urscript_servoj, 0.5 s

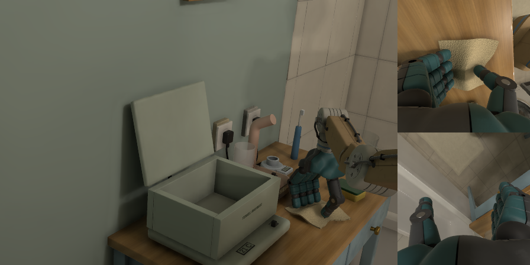R joints 57 16 62 18 -116 -80, 661 -243 891, -1 0 -100, 0 100 0, 156, tips 0 -96 181, 43 93 184, 14 93 184, -14 93 184, -43 93 184. L joints 61 10 38 13 -95 32, 696 198 789, 0 1 -100, -92 -40 -1, 52, tips 0 39 179, 43 -40 183, 14 -40 183, -14 -40 183, -43 -40 183. Torso joints 464. Camera -551 811 1500, 92 -18 -36, -16 -98 7
servoj([0.9892, 0.2828, 1.0882, 0.3211, -2.0259, -1.4033]) # right
rq_move(0) # right
set_thumb([0.000, -0.096, 0.181]) # right
set_index([0.043, 0.093, 0.184]) # right
set_middle([0.014, 0.093, 0.184]) # right
set_ring([-0.014, 0.093, 0.184]) # right
set_little([-0.043, 0.093, 0.184]) # right
servoj([1.0621, 0.1681, 0.6676, 0.2227, -1.6551, 0.5599]) # left
rq_move(170) # left
set_thumb([0.000, 0.039, 0.179]) # left
set_index([0.043, -0.040, 0.183]) # left
set_middle([0.014, -0.040, 0.183]) # left
set_ring([-0.014, -0.040, 0.183]) # left
set_little([-0.043, -0.040, 0.183]) # left
set_torso([0.464])

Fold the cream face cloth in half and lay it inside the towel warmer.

servoj([0.9887, 0.2831, 1.0913, 0.3214, -2.0277, -1.4027]) # right
servoj([1.0545, 0.1629, 0.6719, 0.2106, -1.6548, 0.5705]) # left
rq_move(226) # left
set_thumb([0.000, 0.020, 0.176]) # left
set_index([0.043, -0.026, 0.182]) # left
set_middle([0.014, -0.026, 0.182]) # left
set_ring([-0.014, -0.026, 0.182]) # left
set_little([-0.043, -0.026, 0.182]) # left
